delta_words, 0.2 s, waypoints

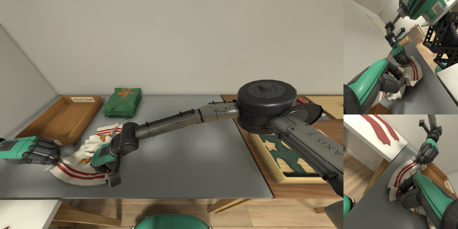R -233 454 166, -7 100 0, -100 -7 -4, 0, tips 16 44 121, 20 59 125, 4 58 125, -13 55 122, -28 57 109. L -425 406 172, 44 90 4, -89 44 -9, 0, tips 16 -46 121, 20 -57 125, 4 -56 124, -13 -52 122, -28 -54 109. Base. Head 0 36. Camera 481, 0 70 71, 100 0 0

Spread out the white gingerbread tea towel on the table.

R right 3 up 30 away 4 cw 1 tipleft 1t501509496i500490497m500497499r500500500l500499500 L right 1 up 20 away 2 ccw 1 open 1t502485493i500513495m500504498r500500500l500500500
